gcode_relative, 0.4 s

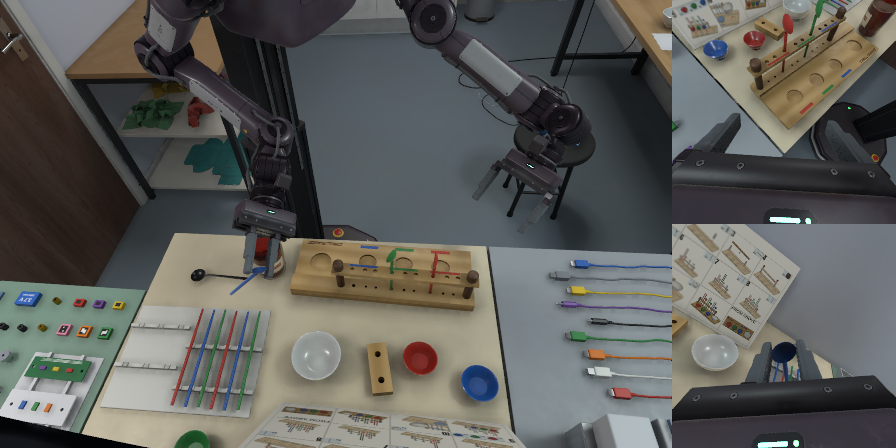R 234 -417 223, 49 -83 -27, -59 -54 60, 30. L 541 -8 158, -24 -66 -71, -94 34 0, 110. Base. Camera 623 -640 831, -41 49 -77, 82 57 -9

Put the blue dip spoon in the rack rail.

T1 G91 G1 X31.4 Y51.8 Z20.2 A3.3 B-10.8 C11.8 S27.3
